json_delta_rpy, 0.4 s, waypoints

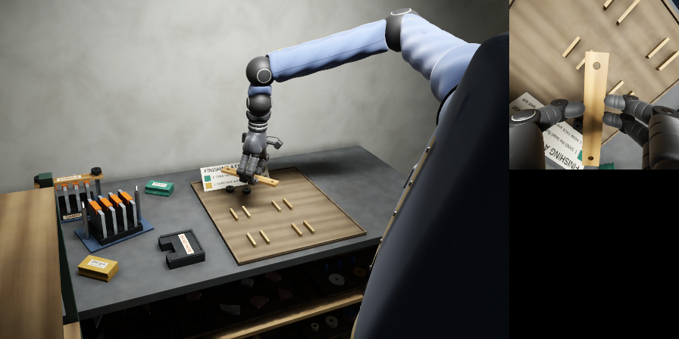R 682 -494 966, 0 0 -100, -6 100 0, 27, tips 0 -25 158, 15 24 160, -15 24 160. Camera 96 611 1654, 42 -78 -46, -87 -49 5

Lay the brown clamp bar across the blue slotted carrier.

{"arm": {"position": {"x": 91.0, "y": 128.6, "z": 21.0}, "rotation": {"roll": 0.1, "pitch": -0.4, "yaw": 24.9}, "grip": 0.08, "thumb": {"thumb_x": 0.0, "thumb_y": 6.3, "thumb_z": -3.1}, "index": {"index_x": 0.0, "index_y": -6.3, "index_z": -2.2}, "middle": {"middle_x": 0.0, "middle_y": -6.2, "middle_z": -2.2}}}
